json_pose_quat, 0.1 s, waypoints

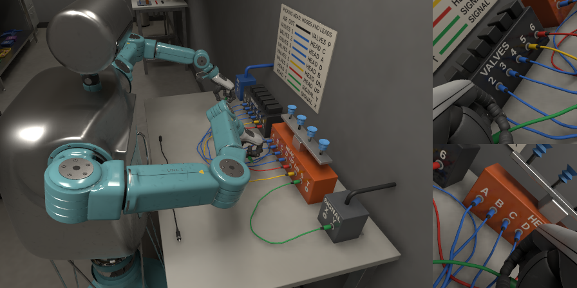R 494 118 60, -1 0 -100, 100 0 -1, 0, tips 17 38 105, 19 52 108, 6 44 63. L 477 520 59, 0 0 -100, -98 19 0, 0, tips 17 -38 105, 20 -53 108, 6 -45 63. Base. Camera 270 -652 716, 11 79 -60, 99 -14 0
{"right": {"position": [0.494, 0.118, 0.060], "rotation": [0.003, -0.706, -0.708, 0.002], "gripper": 0.000, "thumb": [0.017, 0.038, 0.105], "index": [0.019, 0.052, 0.108], "middle": [0.006, 0.044, 0.063]}, "left": {"position": [0.477, 0.520, 0.059], "rotation": [0.000, 0.635, -0.772, -0.002], "gripper": 0.000, "thumb": [0.017, -0.038, 0.105], "index": [0.020, -0.053, 0.108], "middle": [0.006, -0.045, 0.063]}, "base": [0.000, 0.000, 0.000]}

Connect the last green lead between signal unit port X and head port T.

{"right": {"position": [0.493, 0.119, 0.060], "rotation": [0.002, -0.707, -0.708, 0.002], "thumb": [0.019, 0.049, 0.099], "index": [0.022, 0.040, 0.100]}, "left": {"position": [0.475, 0.521, 0.060], "rotation": [0.000, 0.638, -0.770, 0.000], "thumb": [0.019, -0.050, 0.099], "index": [0.021, -0.042, 0.101]}, "base": [0.012, -0.001, -0.010]}
